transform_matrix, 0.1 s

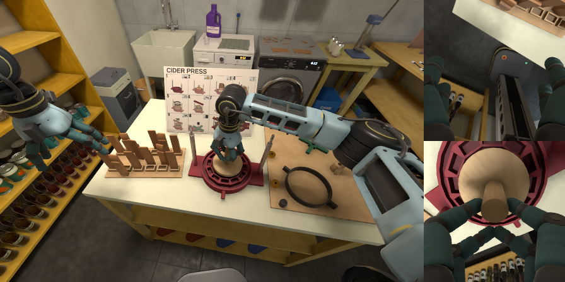R 475 -95 968, -1 0 -100, -71 -71 1, 22, tips 19 -19 130, 19 19 131, -19 5 126, -19 -5 126. L 420 303 1107, 0 0 -100, 25 -97 0, 112, tips 19 66 131, 19 -66 131, -19 -66 131, -19 66 131. Base. Head -6 48. Camera 133 -8 1427, 67 -7 -74, -11 -99 0
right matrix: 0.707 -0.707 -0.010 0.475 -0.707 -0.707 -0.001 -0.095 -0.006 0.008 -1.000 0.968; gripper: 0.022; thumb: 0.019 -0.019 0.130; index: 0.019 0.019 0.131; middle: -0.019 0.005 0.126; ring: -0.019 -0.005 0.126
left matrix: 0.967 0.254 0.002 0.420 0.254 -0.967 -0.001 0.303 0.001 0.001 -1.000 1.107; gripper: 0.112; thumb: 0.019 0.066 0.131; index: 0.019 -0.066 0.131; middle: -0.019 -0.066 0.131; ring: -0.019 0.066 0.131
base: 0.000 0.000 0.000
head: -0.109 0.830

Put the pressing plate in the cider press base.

right matrix: 0.707 -0.707 -0.009 0.477 -0.707 -0.707 -0.002 -0.095 -0.005 0.008 -1.000 0.966; gripper: 0.007; thumb: 0.019 0.002 0.122; index: 0.019 -0.013 0.115; middle: -0.019 -0.009 0.117; ring: -0.019 0.009 0.117
left matrix: 0.967 0.254 0.002 0.420 0.254 -0.967 0.001 0.303 0.002 0.000 -1.000 1.106
